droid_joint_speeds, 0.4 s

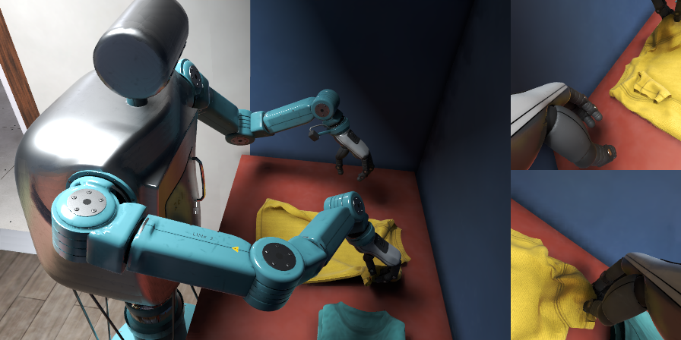R joints 82 2 -95 67 -141 75 -91, 595 6 69, 0 0 -100, 97 -23 0, 0, tips 16 41 123, 21 54 125, 7 52 124. L joints 30 33 -4 105 40 -85 -2, 532 319 122, 0 0 -100, -96 27 0, 42, tips 15 -19 124, 21 -75 125, 4 -75 125. Torso joints 295. Base. Camera 393 -643 886, -11 77 -63, 99 15 1

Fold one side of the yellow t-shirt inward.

[0.10, -0.10, -0.01, 0.01, 0.02, -0.22, -0.30, 1.00, 0.000, 0.000, 0.000, 0.000, 0.000, 0.000, 0.000, 0.000, 0.000, 0.00, 0.00, 0.00, 0.00, 0.00, 0.00, 0.00, 0.56, 0.000, 0.000, 0.000, 0.000, 0.000, 0.000, 0.000, 0.000, 0.000, 0.000, 0.000, 0.000, 0.000]
